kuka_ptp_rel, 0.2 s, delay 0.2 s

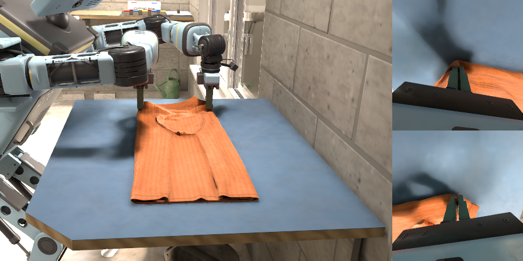R joints 131 -2 -89 99 -84 88 -91, 381 106 838, -2 4 -100, -22 98 4, 7. L joints 135 24 -100 76 -81 88 62, 613 148 836, -1 3 -100, 20 -98 -3, 3. Torso joints 274. Base. Camera 680 -1355 1302, -7 93 -35, 100 8 3

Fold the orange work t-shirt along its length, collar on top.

R: PTP_REL {A1 -0.38, A2 2.83, A3 1.57, A4 2.04, A5 0.52, A6 -0.90, A7 -0.60}
R: GRIP(7.7)
L: PTP_REL {A1 0.76, A2 -3.25, A3 -0.47, A4 -3.32, A5 0.17, A6 2.66, A7 -0.31}
L: GRIP(1.0)
